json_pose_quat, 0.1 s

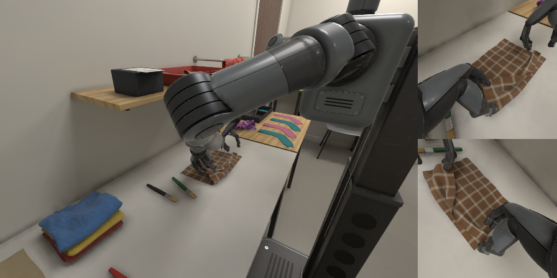R 431 -152 839, -48 1 -88, 82 37 -44, 45, tips 17 16 124, 26 77 125, 6 77 125, -15 78 121. L 430 93 841, -43 -28 -85, -87 36 32, 46, tips 17 -16 123, 26 -78 125, 6 -78 124, -15 -78 121. Base. Camera 85 688 1317, 46 -77 -43, -85 -52 2
{"right": {"position": [0.431, -0.152, 0.839], "rotation": [0.206, -0.546, -0.801, 0.134], "gripper": 0.045, "thumb": [0.017, 0.016, 0.124], "index": [0.026, 0.077, 0.125], "middle": [0.006, 0.077, 0.125], "ring": [-0.015, 0.078, 0.121]}, "left": {"position": [0.430, 0.093, 0.841], "rotation": [0.269, 0.565, -0.780, -0.013], "gripper": 0.046, "thumb": [0.017, -0.016, 0.123], "index": [0.026, -0.078, 0.125], "middle": [0.006, -0.078, 0.124], "ring": [-0.015, -0.078, 0.121]}, "base": [0.000, 0.000, 0.000]}

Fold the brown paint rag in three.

{"right": {"position": [0.437, -0.152, 0.847], "rotation": [0.206, -0.547, -0.800, 0.134], "index": [0.026, 0.078, 0.125]}, "left": {"position": [0.434, 0.092, 0.848], "thumb": [0.017, -0.015, 0.123], "index": [0.026, -0.077, 0.125], "middle": [0.006, -0.078, 0.125]}}
